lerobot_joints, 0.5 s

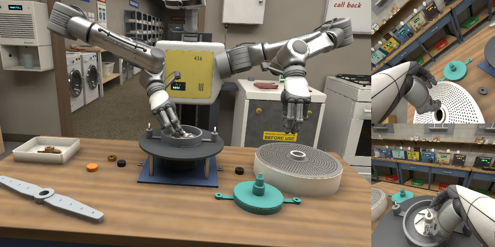R joints 102 54 -95 127 -141 55 -48, 551 -4 950, 14 51 -85, 99 -4 14, 46, tips 14 20 134, 26 82 135, 7 82 135, -11 44 70. L joints 101 91 -105 134 60 -55 76, 581 325 993, 0 0 -100, -100 0 0, 39, tips 14 -23 134, 26 -78 135, 7 -78 135, -11 -43 71. Torso joints 631. Base. Camera 1382 57 1245, -95 -5 -31, -6 100 4
{"right_j1.pos": 102.4, "right_j2.pos": 54.1, "right_j3.pos": -95.5, "right_j4.pos": 127.2, "right_j5.pos": -141.1, "right_j6.pos": 54.5, "right_j7.pos": -48.2, "right_grip.pos": 45, "right_thumb_x.pos": 13.5, "right_thumb_y.pos": 19.9, "right_thumb_z.pos": 133.9, "right_index_x.pos": 25.6, "right_index_y.pos": 82.4, "right_index_z.pos": 135.4, "right_middle_x.pos": 6.7, "right_middle_y.pos": 82.3, "right_middle_z.pos": 135.2, "right_ring_x.pos": -10.8, "right_ring_y.pos": 43.8, "right_ring_z.pos": 70.0, "left_j1.pos": 101.1, "left_j2.pos": 91.4, "left_j3.pos": -104.5, "left_j4.pos": 134.0, "left_j5.pos": 60.4, "left_j6.pos": -55.2, "left_j7.pos": 75.8, "left_grip.pos": 37, "left_thumb_x.pos": 14.1, "left_thumb_y.pos": -23.2, "left_thumb_z.pos": 134.0, "left_index_x.pos": 25.6, "left_index_y.pos": -78.3, "left_index_z.pos": 135.2, "left_middle_x.pos": 6.7, "left_middle_y.pos": -78.2, "left_middle_z.pos": 135.3, "left_ring_x.pos": -10.7, "left_ring_y.pos": -43.4, "left_ring_z.pos": 71.3, "t1.pos": 631.3, "forward.pos": 0.0, "left.pos": 0.0, "turn_left.pos": 0.0}

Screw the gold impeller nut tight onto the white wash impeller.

{"right_j1.pos": 103.8, "right_j2.pos": 54.2, "right_j3.pos": -96.1, "right_j4.pos": 127.1, "right_j5.pos": -140.3, "right_j6.pos": 54.0, "right_j7.pos": -47.9, "right_grip.pos": 45, "right_thumb_x.pos": 13.8, "right_thumb_y.pos": 19.4, "right_thumb_z.pos": 134.3, "right_index_x.pos": 25.7, "right_index_y.pos": 82.2, "right_index_z.pos": 135.4, "right_middle_x.pos": 6.9, "right_middle_y.pos": 82.0, "right_middle_z.pos": 135.2, "right_ring_x.pos": -10.9, "right_ring_y.pos": 43.4, "right_ring_z.pos": 71.2, "left_j1.pos": 101.0, "left_j2.pos": 91.4, "left_j3.pos": -104.6, "left_j4.pos": 134.0, "left_j5.pos": 60.3, "left_j6.pos": -55.2, "left_j7.pos": 75.8, "left_grip.pos": 38, "left_thumb_x.pos": 13.7, "left_thumb_y.pos": -23.6, "left_thumb_z.pos": 134.0, "left_index_x.pos": 25.6, "left_index_y.pos": -78.3, "left_index_z.pos": 135.2, "left_middle_x.pos": 6.7, "left_middle_y.pos": -78.1, "left_middle_z.pos": 135.3, "left_ring_x.pos": -10.3, "left_ring_y.pos": -43.0, "left_ring_z.pos": 71.3, "t1.pos": 632.0, "forward.pos": 0.1, "left.pos": 0.1, "turn_left.pos": 0.0}
